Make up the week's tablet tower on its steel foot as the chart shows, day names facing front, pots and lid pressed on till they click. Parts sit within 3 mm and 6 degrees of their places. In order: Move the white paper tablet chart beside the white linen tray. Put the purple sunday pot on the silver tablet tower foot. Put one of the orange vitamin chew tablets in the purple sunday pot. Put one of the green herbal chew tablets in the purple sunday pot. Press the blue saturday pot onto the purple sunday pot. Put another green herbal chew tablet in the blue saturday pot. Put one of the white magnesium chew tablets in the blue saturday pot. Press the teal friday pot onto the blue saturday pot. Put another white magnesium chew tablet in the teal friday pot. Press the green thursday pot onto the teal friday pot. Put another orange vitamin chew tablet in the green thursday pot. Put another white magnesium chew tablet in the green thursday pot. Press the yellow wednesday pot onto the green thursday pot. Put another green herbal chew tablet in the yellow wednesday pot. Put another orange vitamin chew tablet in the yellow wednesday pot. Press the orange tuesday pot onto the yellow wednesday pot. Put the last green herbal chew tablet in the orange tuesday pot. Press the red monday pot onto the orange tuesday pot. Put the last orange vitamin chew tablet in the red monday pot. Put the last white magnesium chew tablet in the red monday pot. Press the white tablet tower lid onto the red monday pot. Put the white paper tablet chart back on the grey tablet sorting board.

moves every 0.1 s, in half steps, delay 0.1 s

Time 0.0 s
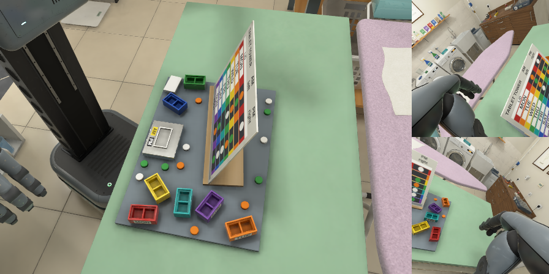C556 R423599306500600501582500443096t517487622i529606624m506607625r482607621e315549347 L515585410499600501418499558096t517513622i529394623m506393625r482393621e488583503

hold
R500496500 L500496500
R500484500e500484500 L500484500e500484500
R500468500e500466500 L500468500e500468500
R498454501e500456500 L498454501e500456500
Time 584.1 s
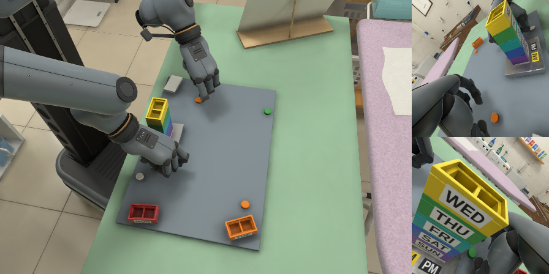C556 R467662342497600494596501471015t517524608i526568609m506544575r487540567e397545321 L489656394508600505453500588015t517476607i526432609m506456575r487459567e468616504

R498518501
R498514501
R498510501
hold
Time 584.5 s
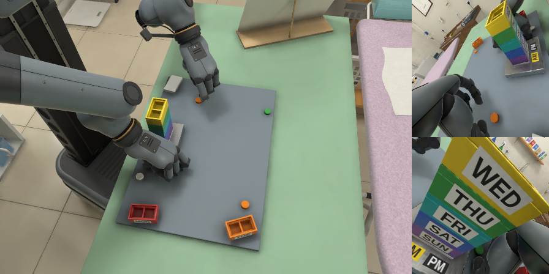C556 R467666342497600491596500471015t517525608i526568609m506544575r487540567e399549322 L488656394508600505453500588015t517476607i526432609m506456575r487459567e468616504

hold
R499492498506498499500
R499476498511498498500
R499452498512500497500
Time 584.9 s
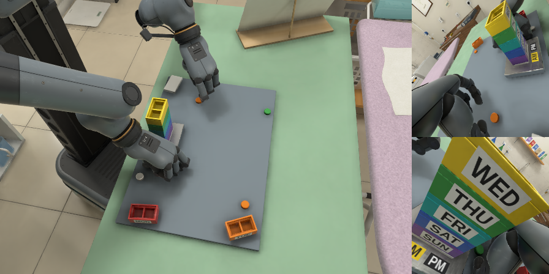C556 R467666343498600493596500471015t517525608i526568609m506544575r487540567e398548321 L488656394508600505453500588015t517476607i526432609m506456575r487459567e468616504

R497438499511500496500
R500444500
R500462500
R500482500501500502500
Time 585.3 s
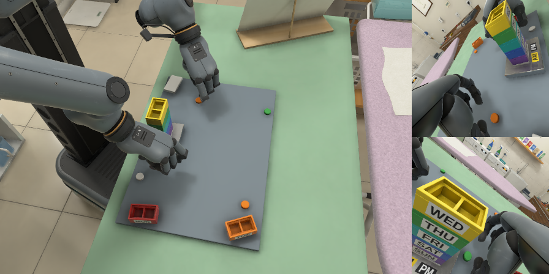C556 R467655342500600500596500471015t517524608i526568609m506544575r487540567e392540321 L488656394508600505453500588015t517476607i526432609m506456575r487459567e468616504

hold
hold
hold
R501516502496500500500e515508503
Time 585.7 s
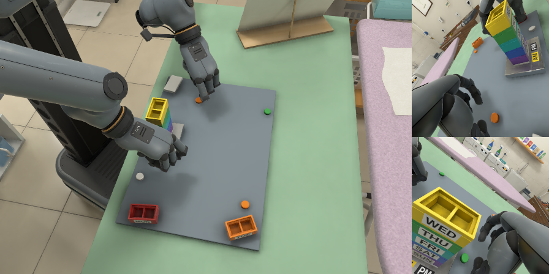C556 R467653342500600500596500471015t517524608i526568609m506544575r487540567e391538321 L489656394508600505453500588015t517476607i526432609m506456575r487459567e468616504

R502536503492500502500
R502550503490500503500
R501554502489500502500
R498544501491500501500
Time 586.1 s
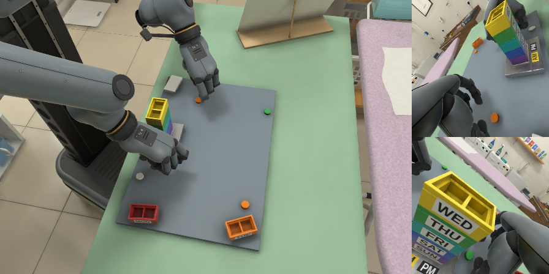C556 R467659343498600495596501471015t517524608i526568609m506544575r487540567e396542321 L488656394508600505453500588015t517476607i526432609m506456575r487459567e468616504

R498530501494500501500
R498518501
R498514501
R498510501
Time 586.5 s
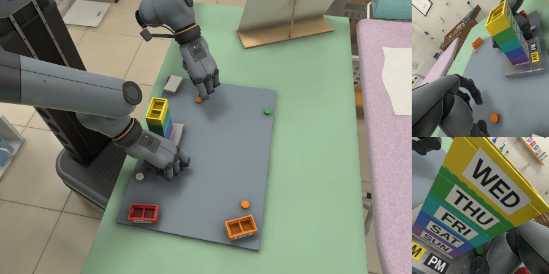C556 R467666343497600491596500471015t517524608i526568609m506544575r487540567e399548322 L488656394508600505453500588015t517476607i526432609m506456575r487459567e468616504

hold
hold
R497494499506500499500
R499476498512500497500
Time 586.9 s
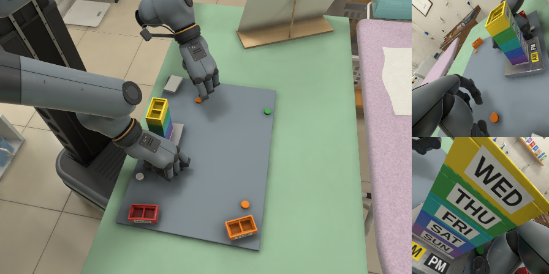C556 R467666343498600491596500471014t517525607i526568609m506544575r487540567e399549322 L488656394508600505453500588015t517476607i526432609m506456575r487459567e468616504

R501452497512500497500
R497438499511500498500
R498444501
R501462502
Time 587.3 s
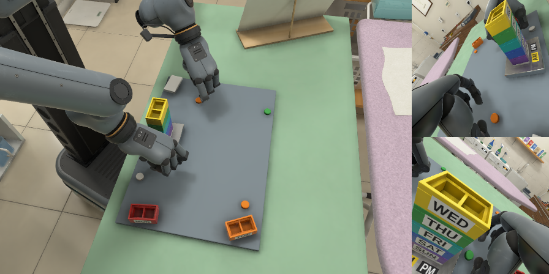C556 R467656343500600500596500471015t517524608i526568609m506544575r487540567e394542321 L488656394508600505453500588015t517476607i526432609m506456575r487459567e468616504

R502482499
hold
hold
R498500501502500499500
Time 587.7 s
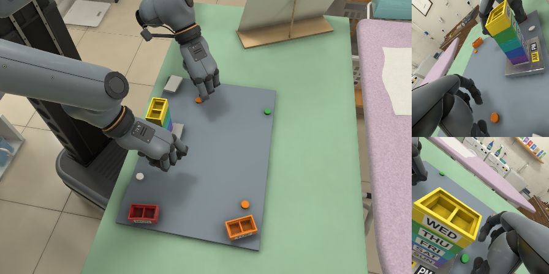C556 R467653342499600500596501471015t517524608i526568609m506544575r487540567e392538321 L489656394508600505453500588015t517476607i526432609m506456575r487459567e468616504

hold
hold
R501516502494500501500
R501536502490500503500e528522504
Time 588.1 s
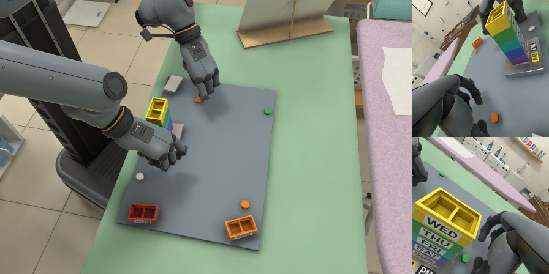C556 R467653343500600500596500471015t517524608i526568609m506544575r487540567e392538321 L488656394508600505453500588015t517476607i526432609m506456575r487459567e468616504

R501550502490500503500
R501552502489500502500
R498544501491500501500
R498530501494500501500
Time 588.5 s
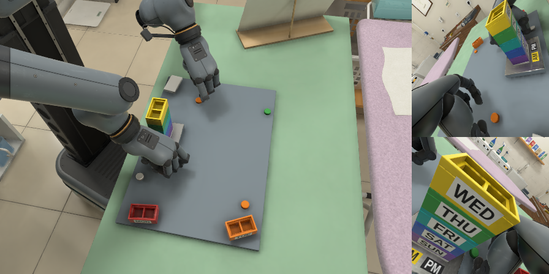C556 R467664343497600493596500471015t517524608i526568609m506544575r487540567e398545322 L489656394508600505453500588015t517476607i526432609m506456575r487459567e468616504

R500518500
R500512500
R498510501
hold
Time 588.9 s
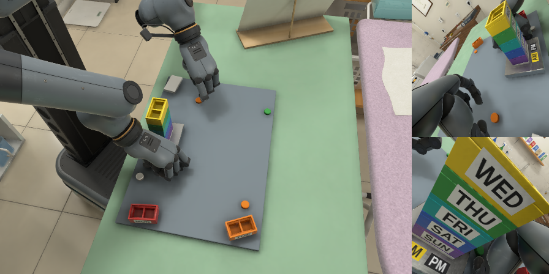C556 R467666343497600490596500471014t517525607i526568608m506544575r487540567e400548322 L488656395508600505453500588015t517476607i526432609m506456575r487459567e468616504

hold
R497494499506500499500
R497476499511500498500
R499452498512500497500
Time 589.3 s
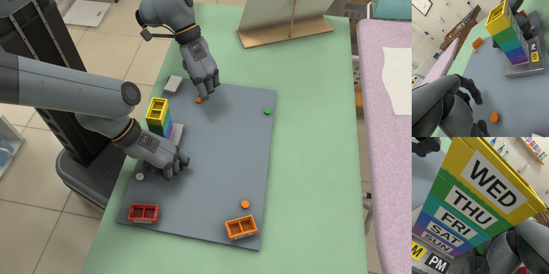C556 R467665343498600494596500471015t517525608i526568609m506544575r487540567e399548322 L488656394508600505453500588015t517476607i526432609m506456575r487459567e468616504

R499438498512500497500
R500444500
R500462500
R500482500
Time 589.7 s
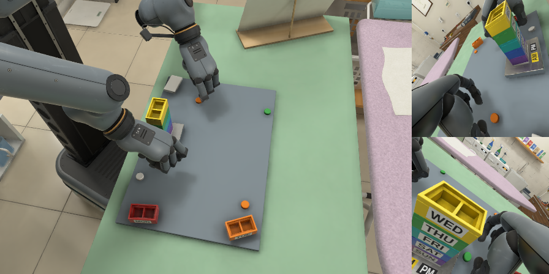C556 R467654343500600500596500471015t517524608i526568609m506544575r487540567e393540321 L488656394508600505453500588015t517476607i526432609m506456575r487459567e468616504

hold
R500500500
hold
R500502500
R501516502496500500500
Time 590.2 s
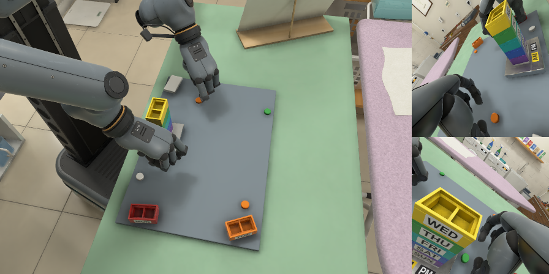C556 R467653343499600500596501471015t517524608i526568609m506544575r487540567e392538321 L488656394508600505453500588015t517476607i526432609m506456575r487459567e468616504

R501534502492500502500e525522504
R500548500490500503500
R500552500489500502500
R501544502491500501500
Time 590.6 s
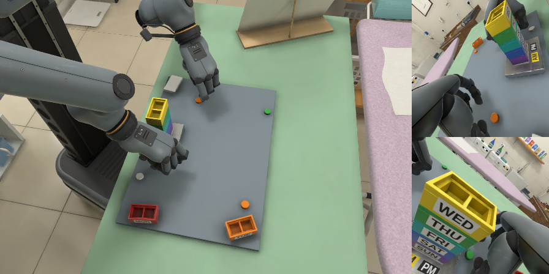C556 R467659343498600495596501471015t517524608i526568609m506544575r487540567e396542322 L488656394508600505453500588015t517476607i526432609m506456575r487459567e468616504

R500530500
R500518500
R498512501
R498510501
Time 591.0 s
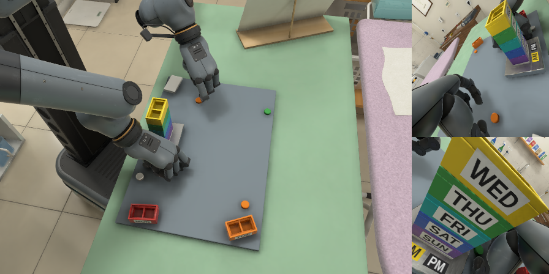C556 R467666343498600491596500471015t517524608i526568609m506544575r487540567e400548322 L488656394508600505453500588015t517476607i526432609m506456575r487459567e468616504

hold
hold
R497492499504500500500
R497474499509500499500
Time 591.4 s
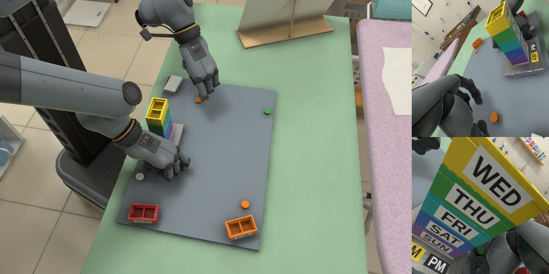C556 R467666343498600491596499471014t517525607i526568608m506544575r487540567e399549322 L488656394508600505453500588015t517476607i526432609m506456575r487459567e468616504

R499452498511500498500
R500438500511500498500
R500444500
R500464500
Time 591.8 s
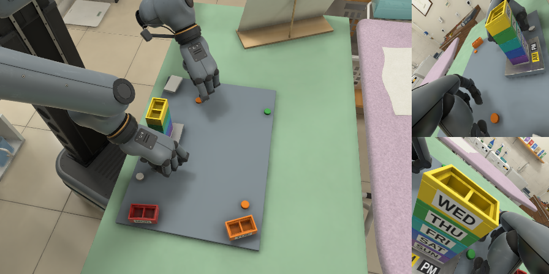C556 R467658343499600498596500471015t517524608i526568609m506544575r487540567e394541321 L488656394508600505453500588015t517476607i526432609m506456575r487459567e468616504

R501482502502500499500
hold
R500500500
hold
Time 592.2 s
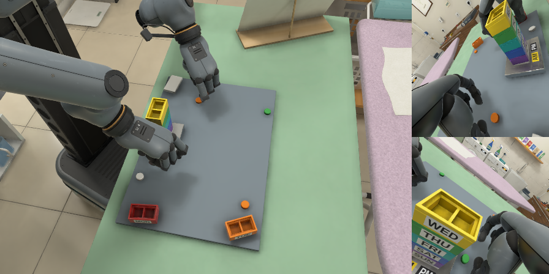C556 R467653343500600500596500471015t517524608i526568609m506544575r487540567e392538321 L488656394508600505453500588015t517476607i526432609m506456575r487459567e468616504

R500504500498500501500
R500518500495500503500e516508504
R500534500492500502500e525520504
R500548500490500503500
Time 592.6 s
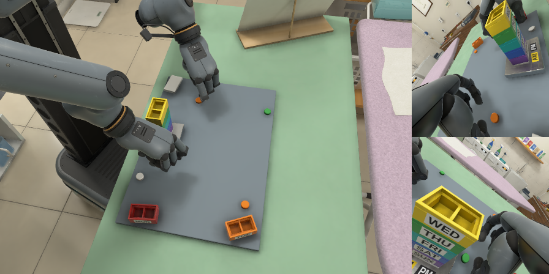C556 R467654343499600498596501471015t517524608i526568609m506544575r487540567e394538322 L488656394508600505453500588015t517476607i526432609m506456575r487459567e468616504

R500554500490500503500
R498544501492500502500
R498530501496500500500
R498518501497500499500
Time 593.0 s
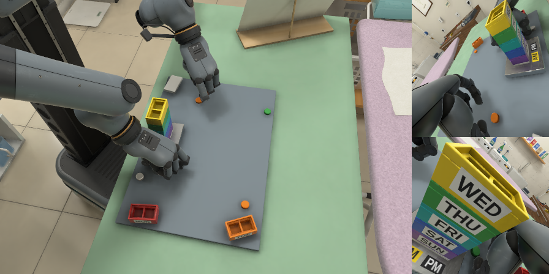C556 R467665342496600492596501471015t517524608i526568609m506544575r487540567e400546322 L489656394508600505453500588015t517476607i526432609m506456575r487459567e468616504

R500512500
R498510501
R498510501
hold
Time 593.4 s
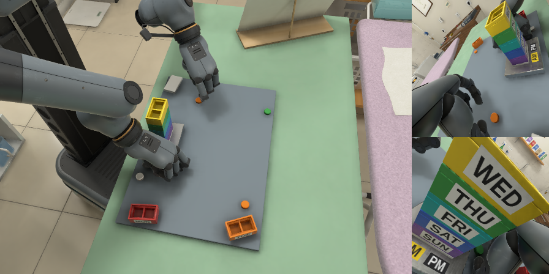C556 R467666342497600491596500471014t517525607i526568608m506544575r487540567e400548322 L488656395509600505453500588015t517476607i526432609m506456575r487459567e468615504

hold
R497494499506500499500
R497476499511500498500
R501452497511500496500
R499438498511498496500
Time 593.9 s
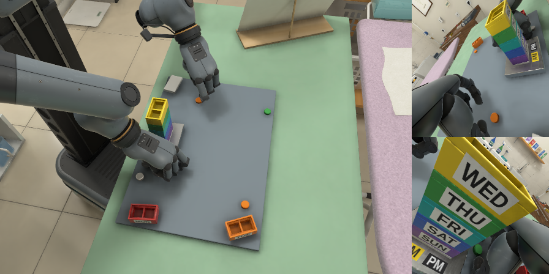C556 R467665342498600495596501471015t517524608i526568609m506544575r487540567e398546321 L488656394508600505453500588015t517476607i526432609m506456575r487459567e468616504

R497444499
R500462500503500501500
R503482501
hold
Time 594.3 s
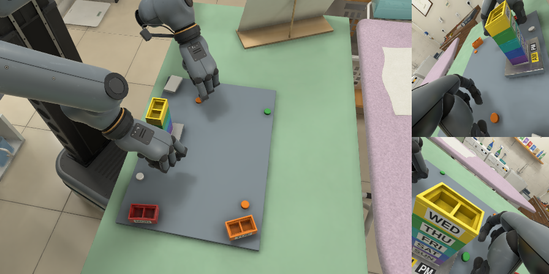C556 R467653342500600500596500471015t517524608i526568609m506544575r487540567e392538321 L488656394508600505453500588015t517476607i526432609m506456575r487459567e468616504

hold
hold
R498516501496500500500
R499534503492500502500
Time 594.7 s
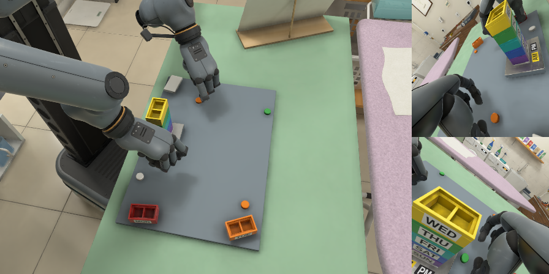C556 R467653342499600500596501471015t517524608i526568609m506544575r487540567e393537321 L488656394508600505453500588015t517476607i526432609m506456575r487459567e468616504

R499548503490500503500
R501552502489500502500e531538505
R501544502491500501500
R499530503
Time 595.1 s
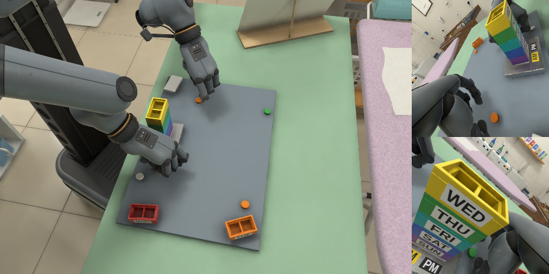C556 R467662343498600493596500471015t517524608i526568609m506544575r487540567e398544322 L488656394508600505453500588015t517476607i526432609m506456575r487459567e468616504

R500518500
R499514498498500501500
hold
hold
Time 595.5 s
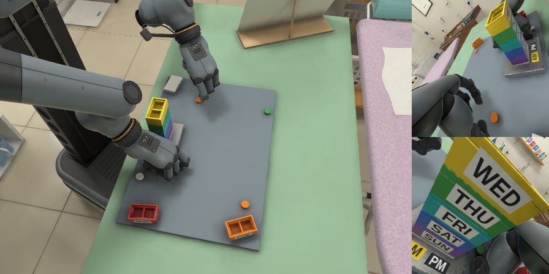C556 R467666343498600491596500471014t517525607i526568608m506544575r487540567e400548322 L488656394508600505453500588015t517476607i526432609m506456575r487459567e468616504

hold
R497508499
R497506499500500500500
R497492499506500499500
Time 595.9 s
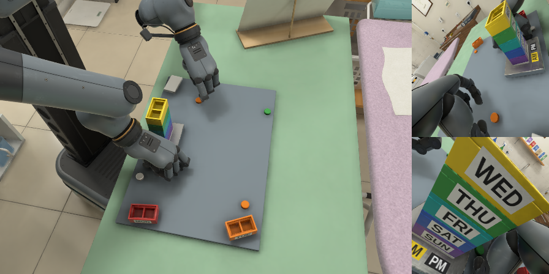C556 R467666343498600491596500471014t517525607i526568608m506544575r487540567e400548322 L488656395508600505453500588015t517476607i526432609m506456575r487459567e468616504

R497476499511500498500
R499452498511500496500
R499438498510500497500
R500444500506500499500
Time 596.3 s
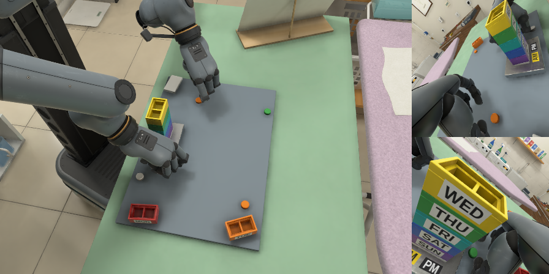C556 R467660343500600498596500471015t517524608i526568609m506544575r487540567e396544321 L488656394508600505453500588015t517476607i526432609m506456575r487459567e468616504

R501462502
R500482500
hold
hold
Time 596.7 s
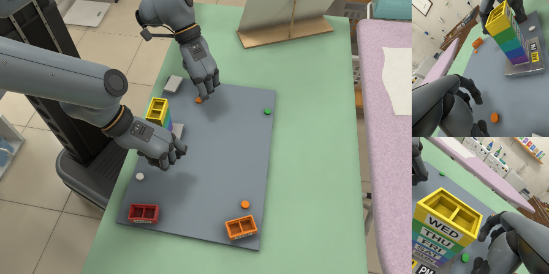C556 R467653343500600500596500471015t517524608i526568609m506544575r487540567e392537322 L488656394508600505453500588015t517476607i526432609m506456575r487459567e468616504

hold
R501516502497500502500
R501536502492500502500
R501550502490500503500
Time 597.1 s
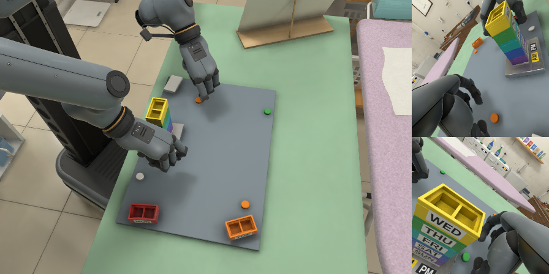C556 R467655343499600498596500471015t517524608i526568609m506544575r487540567e393538322 L488656394508600505453500588015t517476607i526432609m506456575r487459567e468616504

R501554502492500502500
R501544502494500501500
R500530500494500501500
R500518500
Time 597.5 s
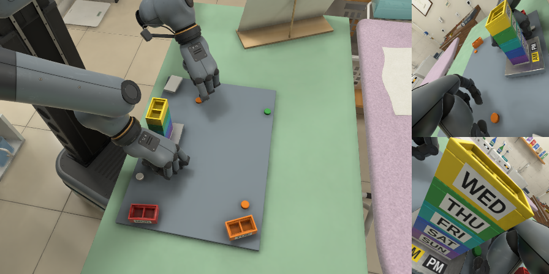C556 R467665343497600492596501471015t517524608i526568609m506544575r487540567e399546322 L488656394508600505453500588015t517476607i526432609m506456575r487459567e468616504

R500514500
hold
hold
hold
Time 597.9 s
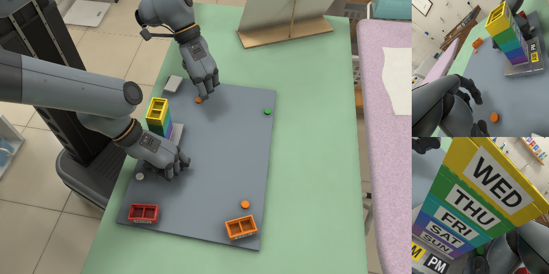C556 R467666343497600491596500471014t517525607i526568608m506544575r487540567e400548322 L488656395508600505453500588015t517476607i526432609m506456575r487459567e468616504

R497494499506500499500e495490499
R497476499512500497500
R499452498511500496500
R497438499510500497500
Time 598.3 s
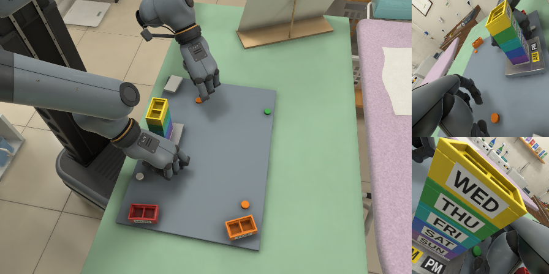C556 R467663343499600497596500471015t517524608i526568609m506544575r487540567e398546322 L489656394508600505453500588015t517476607i526432609m506456575r487459567e468616504

R499444498506500499500
R500462500
R500482500e487490498
hold
